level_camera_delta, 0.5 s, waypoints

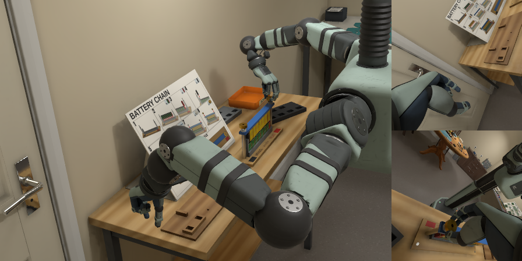R 223 681 1657, -1 100 1, 57 2 -82, 20, tips 12 23 104, 20 56 105, 5 55 104, -9 34 52. L -140 629 880, 0 100 0, 64 -1 -77, 16, tips 13 -19 105, 13 -60 105, 5 -36 62, -9 -34 55. Base. Camera 1623, -3 43 90, 100 7 0

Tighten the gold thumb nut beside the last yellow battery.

R502502500498633501485t504515495i499492498m500495498r500501496 L500500500499500500501t500500500i500501500m501500499r500500499 B500500500
